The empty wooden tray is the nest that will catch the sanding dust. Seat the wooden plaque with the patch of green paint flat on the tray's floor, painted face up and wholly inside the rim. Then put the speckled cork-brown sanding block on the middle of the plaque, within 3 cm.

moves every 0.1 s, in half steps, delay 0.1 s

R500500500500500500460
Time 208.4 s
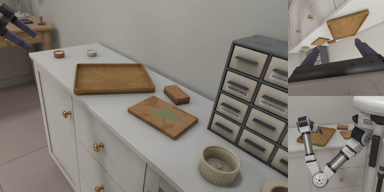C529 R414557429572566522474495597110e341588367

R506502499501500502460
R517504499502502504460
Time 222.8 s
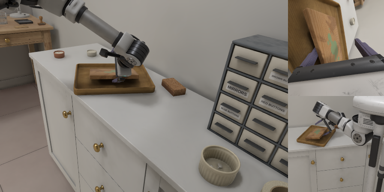C529 R475590463459555573488418555110e420513419

R503506483485500496500
R503504488488500497500
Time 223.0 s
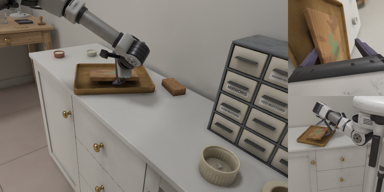C529 R476591460460559570487421559110e419513419

R502502495493500499500
hold
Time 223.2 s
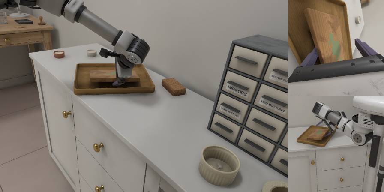C529 R476592459461562568486423562110e419514419

hold
hold
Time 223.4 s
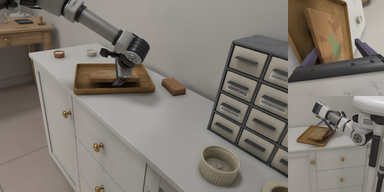C529 R476592459461562567486423563110e419514419

R498502501496500500500
R499504503490500498500
R500508504481500495500
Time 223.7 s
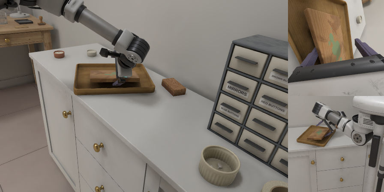C529 R476592459461563567486424563110e418514419

R500510504473500494500
R498512505468500492500
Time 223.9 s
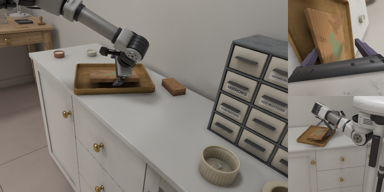C529 R476593460462569561485430570110e416514420

R497512503468500492500
R499514498468500492500
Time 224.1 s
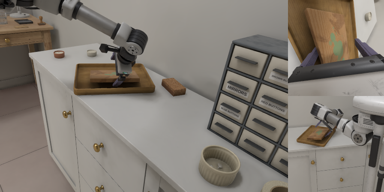C529 R476594460463575555483437576110e414515420

R501514493471500493500
R503510492475502493500
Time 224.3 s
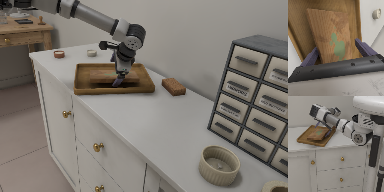C529 R476596460466583543481449584110e411517421

R502506495483500497500
R501502497493500499500
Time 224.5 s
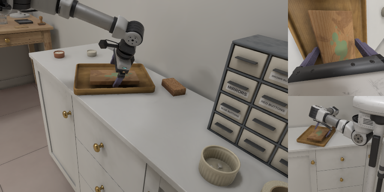C529 R476597459467587538481455587110e411518421

hold
R499502498
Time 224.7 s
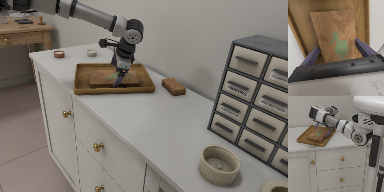C529 R476597459468588535480458589110e411518421

hold
hold
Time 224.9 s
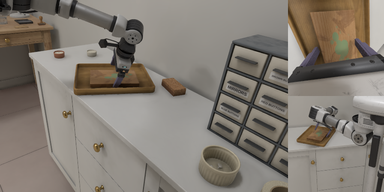C529 R476597459468588535481458588110e410518421

hold
R499488498
R501472497
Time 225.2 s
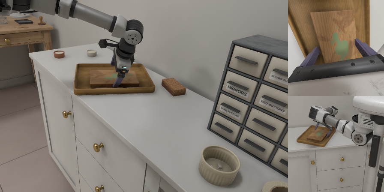C529 R476597459468588535481458588110e410518421

R504452494500502500500
R511444491498506501490
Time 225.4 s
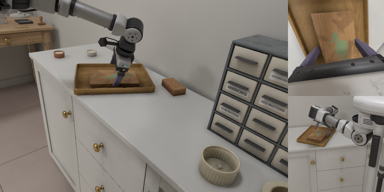C529 R476595459468588535481458588110e410517421

R525454491498514505500
R540474491497522508500
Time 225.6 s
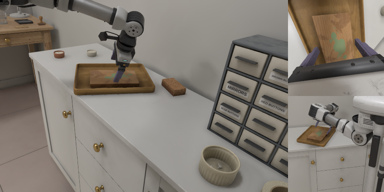C529 R478587458468588535483458589110e411512420

R551492493496528511500
R557500495494532511500
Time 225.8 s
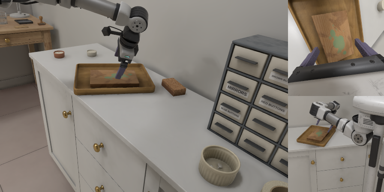C529 R482586457469587537493459591106e415512420

R561504495494536511500
R561506495494536511500
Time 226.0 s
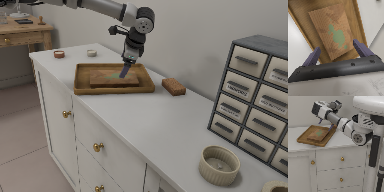C529 R488586456469587539505461592100e421513419

R560506493494536511500
R558506494494534511500
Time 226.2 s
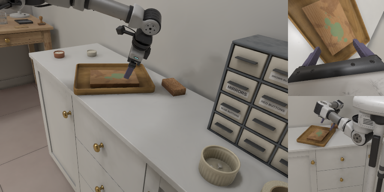C529 R493586456471587540516463592100e423513418

R560506493494534511500
R560506493494536511500
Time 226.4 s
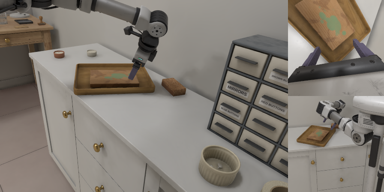C529 R501587455472586542532467589100e431515416

R560506493496536511500
R559506496496536511500
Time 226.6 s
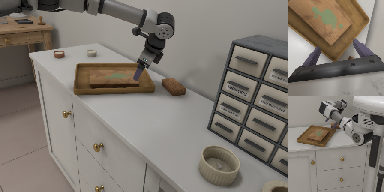C529 R507588454474586543545471585100e436516415

R560506493494536511500
R560506493494536511500
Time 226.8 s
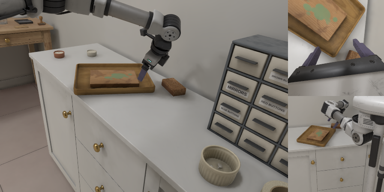C529 R512588454476586545553473580100e439517414

R560506493494534511500
R560506493496534511500
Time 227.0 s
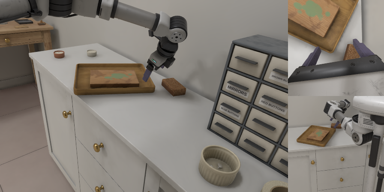C529 R519589453479586546567479571100e446519410

R562506492496536511500
R560506493494536511500
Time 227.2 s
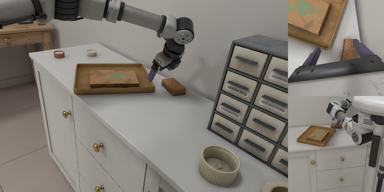C529 R526590452481587547576483563100e451521407

R556504493494534511500
R551504493496530511500
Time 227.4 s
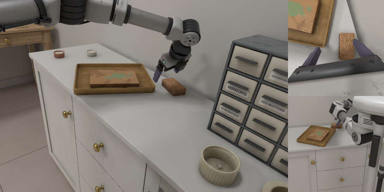C529 R532591452483587546584488553100e456522404

R540504496497522508500
R525504498498514505500
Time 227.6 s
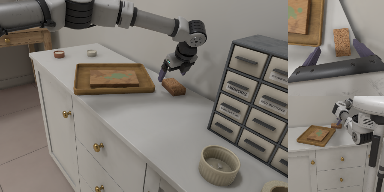C529 R537591451485587547589492544100e460524401

hold
hold
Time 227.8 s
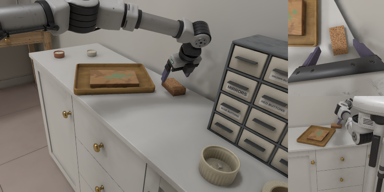C529 R539591451485587547591494540100e462525400

hold
R500508504
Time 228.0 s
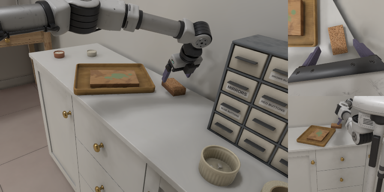C529 R539591451486587547591494540100e462525400

R500516509
R498530514500502500500
